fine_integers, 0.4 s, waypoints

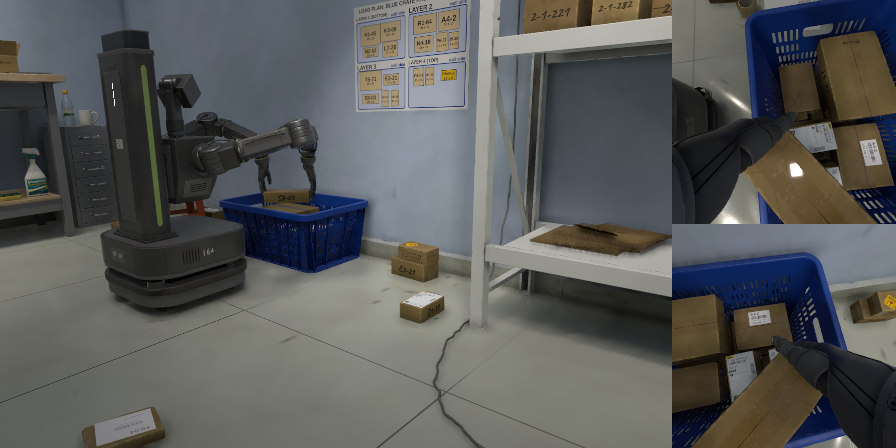R 540 -147 357, -30 65 -70, 54 -49 -69, 22, tips 58 74 73, 26 105 94, 5 112 100, -17 105 96, -37 89 83. L 481 -59 356, 50 -52 -69, 25 -68 69, 22, tips 58 -74 73, 26 -105 94, 5 -112 100, -17 -106 96, -38 -89 83. Base. Camera -966 -1694 673, 73 65 -22, 66 -75 -3
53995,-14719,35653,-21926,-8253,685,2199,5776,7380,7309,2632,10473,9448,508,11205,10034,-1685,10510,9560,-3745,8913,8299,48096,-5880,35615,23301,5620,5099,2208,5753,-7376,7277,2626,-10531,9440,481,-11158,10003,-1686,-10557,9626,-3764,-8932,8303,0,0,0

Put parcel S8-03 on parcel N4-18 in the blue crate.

54650,-4727,35348,-22652,-5146,-614,696,5781,7381,7312,2469,9440,10008,461,11162,10056,-1648,10151,9775,-3447,7919,8695,51570,4276,35316,23331,2453,3856,710,5800,-7356,7238,2524,-9235,10037,469,-10863,10200,-1618,-10174,9861,-3588,-8237,8612,1,12,2
